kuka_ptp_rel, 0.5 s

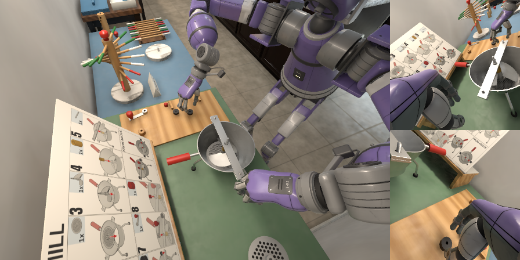R joints 139 61 -119 125 -129 59 -105, 509 -203 861, 0 0 -100, 100 5 0, 36, tips 15 21 124, 24 72 126, 6 72 125, -10 40 65. L joints 125 44 -73 66 105 -77 -36, 637 222 1008, 0 0 -100, -54 84 0, 26, tips 15 -27 125, 23 -67 126, 6 -67 125, -10 -40 66. Torso joints 338. Base. Camera 823 220 1448, -35 -44 -83, -78 63 0

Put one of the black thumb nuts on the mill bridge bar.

R: PTP_REL {A1 -2.44, A2 -0.74, A3 -0.53, A4 -0.87, A5 -2.93, A6 -1.12, A7 1.70}
R: GRIP(37.0)
R: SET_ring({ring_x 0.0, ring_y 0.0, ring_z 1.3})
L: PTP_REL {A1 -0.02, A2 -0.09, A3 -0.02, A4 -0.12, A5 -0.02, A6 0.01, A7 -0.04}
L: GRIP(25.8)
